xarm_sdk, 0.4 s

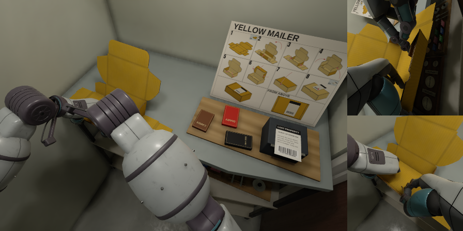R 582 76 929, -33 34 -88, 93 -2 -36, 0, tips 45 96 117, 41 138 150, 8 50 81. L 700 208 887, 31 34 -89, -60 80 9, 42, tips 22 -15 153, 21 -100 154, 8 -54 93. Base. Camera 337 -177 1463, 58 9 -81, 14 -99 -1
right.set_servo_cartesian([582.4, 76.0, 928.7, -158.0, -18.1, 81.7])
right.set_gripper_position(0)
right.move_thumb(44.6, 95.8, 117.0)
right.move_index(40.9, 137.6, 149.6)
right.move_middle(8.0, 50.3, 80.6)
left.set_servo_cartesian([700.2, 207.8, 886.7, 174.1, 26.6, -145.6])
left.set_gripper_position(298)
left.move_thumb(21.7, -15.2, 153.5)
left.move_index(21.5, -100.4, 154.4)
left.move_middle(8.4, -54.3, 92.9)
base.move(0.0, 0.0, 0.0)

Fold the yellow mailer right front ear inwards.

right.set_servo_cartesian([597.5, 68.6, 944.6, -158.0, -17.6, 80.2])
right.move_thumb(44.8, 95.6, 117.3)
right.move_index(40.7, 136.1, 149.4)
left.set_servo_cartesian([699.6, 210.3, 877.4, 172.1, 26.1, -146.4])
left.set_gripper_position(296)
left.move_thumb(21.7, -14.7, 153.5)
left.move_index(23.4, -100.6, 155.3)
left.move_middle(8.1, -54.3, 93.2)
base.move(-0.1, 0.0, 0.0)
